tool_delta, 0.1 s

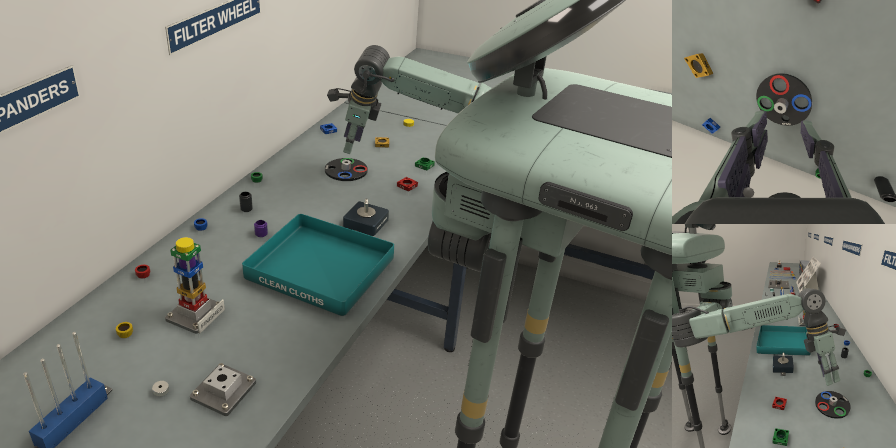R 40 791 1578, -18 94 30, -26 25 -93, 44. Base. Camera 899, 0 55 83, 100 0 0

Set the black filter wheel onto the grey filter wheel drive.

R499494531507504498500 B500500500
